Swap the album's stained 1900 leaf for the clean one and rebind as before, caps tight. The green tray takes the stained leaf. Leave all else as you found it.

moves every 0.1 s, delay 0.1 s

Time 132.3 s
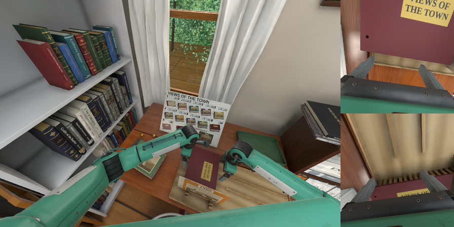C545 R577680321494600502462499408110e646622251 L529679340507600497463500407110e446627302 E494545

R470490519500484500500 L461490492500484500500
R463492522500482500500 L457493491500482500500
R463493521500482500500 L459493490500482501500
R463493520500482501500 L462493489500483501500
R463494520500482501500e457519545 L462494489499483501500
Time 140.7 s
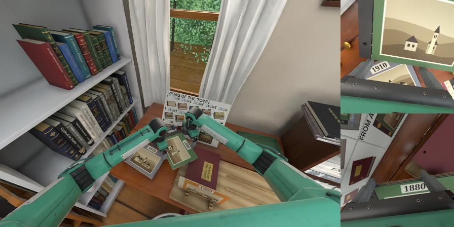C545 R535675365497600498539500408110e607628304 L493675348504600501538500408110e419632292 E494545

R539502478499518502500 L548500504501517497500
R534502477499517502500e517504479 L545499501501516496500
R532502476499517503500e516504478 L544499499501515496500
R530503474499517503500e517503477 L544500496501515497500
R530503473499517503500e517500477 L544500495501515497500
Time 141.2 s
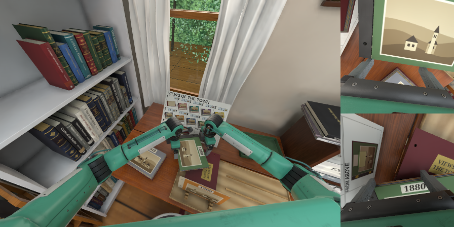C545 R558676354497600500510500401110e626627288 L512675350505600500510500400110e434629300 E494545

R530503471499517503500 L546501492500516497500
R530502470500518503500 L546501490500516497500
R529503468500518503500 L547501488500517497500
R529503467500519503500 L548501487500517497500
R529503466500519503500 L550502485499517497500
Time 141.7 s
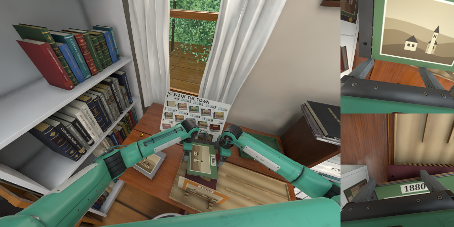C545 R575677338497600500481500402110e642621270 L530676347504600499481500402110e449625304 E494545

R527503468500518503500 L548502484499516497500
R515502480500512503500 L534500488499511496500
R502500494501506503500 L518499492
L509500495500501497500
hold
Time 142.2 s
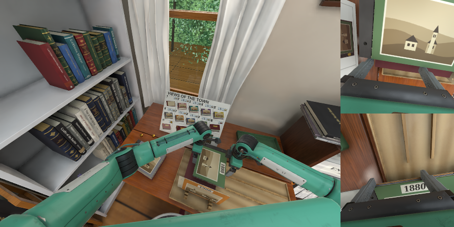C545 R585678326496600501464500407110e652611258 L543677343505600498463500407110e461623305 E494545

R496500503
hold
R494502497 L508502489
R489506486 L502506478
R487510482e490516495 L500510474
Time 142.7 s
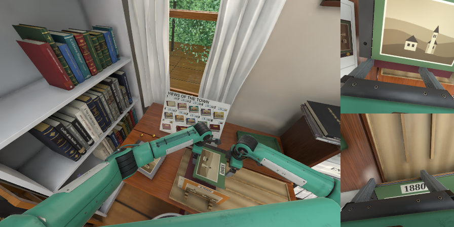C545 R585678326497600501464500407110e652611257 L543677343504600498463500407110e461623304 E494545

R490511489 L503511481
R493509497 L507509489
R495505502 L509505494
hold
R496504502
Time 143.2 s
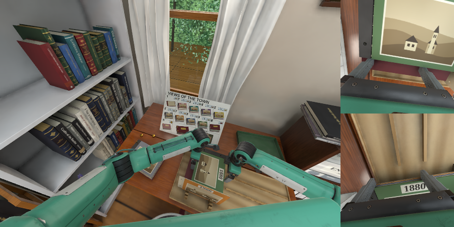C545 R583682320497600501464500407110e652613254 L540682337505600499463501407110e457627302 E494545

hold
R498504501 L507501495
R503504499 L502501497
R507499498 L498496499
R509489496 L496486501
R509481494501501503495 L496476502
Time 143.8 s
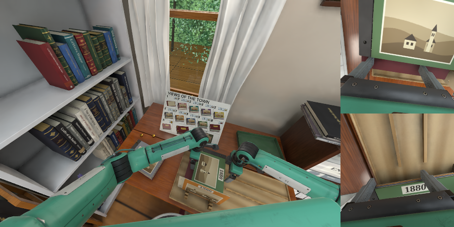C545 R584681320495600502463500407110e653611253 L540680337507600498463501407110e455627301 E494545

R508481491502501506500 L497470502
R508484488504501510485 L494469502499498500500
R507489485505500513500 L488476501500495499500e470496506
R508492482505500514475 L479484502500491499500
R508493481506500515500e516434507 L468494503500486499500
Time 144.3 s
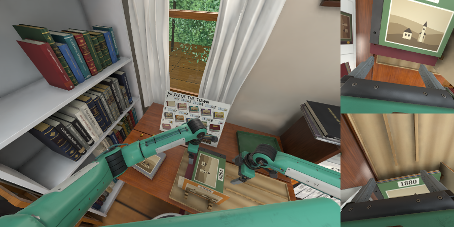C545 R587672315482598507462500408110e663592248 L536666338508600498466501406110e450624305 E494545

R507493482507500517483e511418527 L461500504501483498500
R505492482507499518500 L459502505501482497500
R506492484506500516490 L462502504500483498500
R509494489506501513500e489457533 L469502503500486499500
R514497493505501510500e485466537 L476502501501489499500
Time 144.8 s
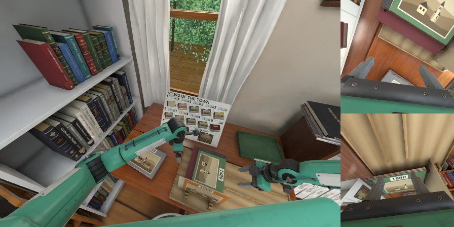C545 R590668305454587520461500408064e666550263 L514664340512599502497502400110e432628300 E494545

R509498492504500510490e478474547 L477502502501489499500
R503498488505499513500e485490531 L470502504501486498500
R501497486507500516490e499504505 L463502503500484498500
R500497482507500517500e509514486 L460501502501482498500
R499499482507500517496e516519473 L461501503501482498500
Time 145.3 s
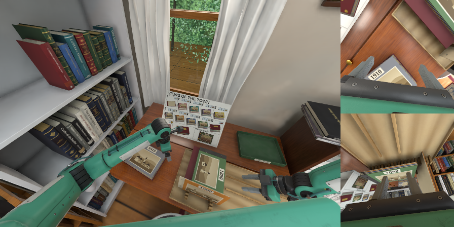C545 R590665299437573525463500407044e657540285 L500665341514599506519503402110e418631293 E494545

R496500484507500517500e518524466 L459502504501482498500
R494501484507501517500e518527462 L458503504500482498500
R492502484507501516500e517530456 L458502505501482498500
R491503485507500516500e515534450 L459501504501482498500
R490505485507500516500e511539444 L459502504501482498500
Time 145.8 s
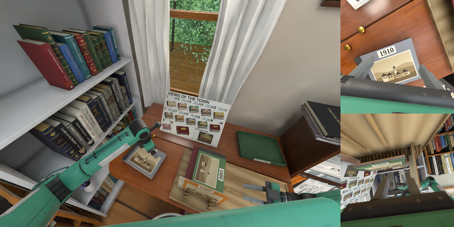C545 R586664290418547533462499407040e665554268 L477665344516598513551503414110e402633282 E494545

R488506485507500516500e506543442 L459502504501482498500
R486507484507500516500e500545446 L458502504501481498500
R484509484507500516500e494547457 L458501504501481498500
R482510485507500517500e491545468 L458502504501482498500
R482510485507500516500e489542481 L460502504500483498500
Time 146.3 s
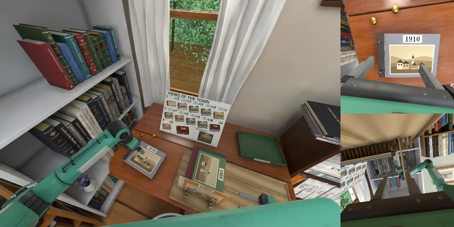C545 R578667282408513537462500407040e667577239 L452665347514597520579501439110e388631271 E494545

R489507490504500511500e493525493 L474501502500489499500
R497504496 L491501500
L501501500500499500500
hold
hold
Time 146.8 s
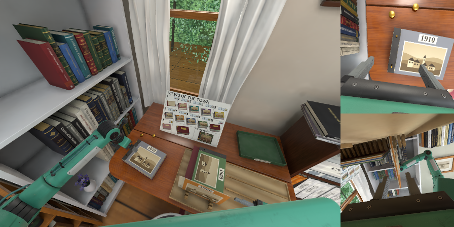C545 R574669278407500538462499407040e664590234 L443666348513597522587500450110e383630265 E494545

hold
hold
R501503500
hold
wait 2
R491503504501499500500e499504505
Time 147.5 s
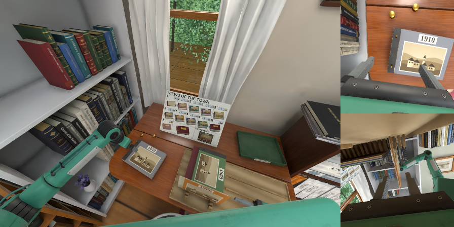C545 R574669278407500538462499407040e664590234 L443666348513597522587500450110e383630265 E494545

R480503508501498500500e497509508
R477502510e497510507
R479502508e497510505
R480502507
R482501507
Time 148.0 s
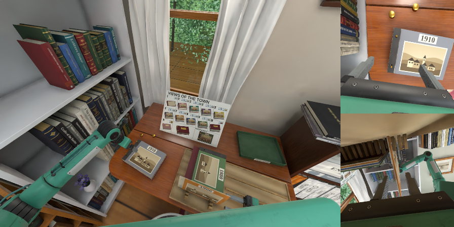C545 R564669282407500536464500407040e662594237 L443666348513597522587500450110e384630265 E494545

R490502504
R497502501
hold
R501502500500500500460
hold
hold
